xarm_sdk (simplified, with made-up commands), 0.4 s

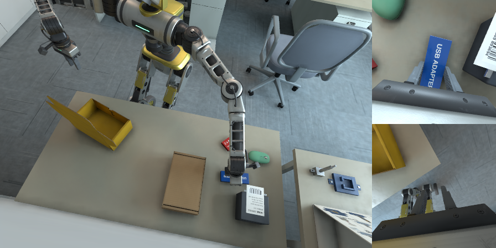R 360 -240 184, 1 0 -100, 0 -100 0, 35. L 395 683 17, -11 23 -97, 91 42 0, 49. Base. Camera 727 512 916, -45 -16 -88, -49 87 9
right.set_servo_cartesian([359.8, -240.4, 183.9, -180.0, -0.3, 0.0])
right.set_gripper_position(270)
left.set_servo_cartesian([394.6, 682.7, 16.7, -179.9, -15.0, 115.1])
left.set_gripper_position(377)
base.move(0.0, 0.0, 0.0)

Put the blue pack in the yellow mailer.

left.set_servo_cartesian([396.2, 679.0, 90.0, -179.9, -15.0, 115.1])
left.set_gripper_position(348)
base.move(0.1, 0.0, 0.0)
